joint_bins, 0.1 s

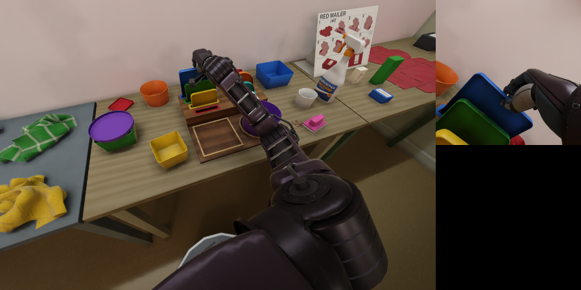R joints 39 41 -14 100 13 -58 29, 642 -335 199, 61 -18 -77, 76 -13 63, 0, tips 12 32 104, 20 45 105, 4 43 105, -8 36 47, -18 35 43. Torso joints 578. Base. Head -36 53. Camera 111 -46 510, 48 -35 -80, -59 -81 0

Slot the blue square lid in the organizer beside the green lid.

128 128 128 128 128 128 128 1 128 128 128 128 128 128 128 128 128 128 128 128 128 128 128 128 128 128 128 128 128
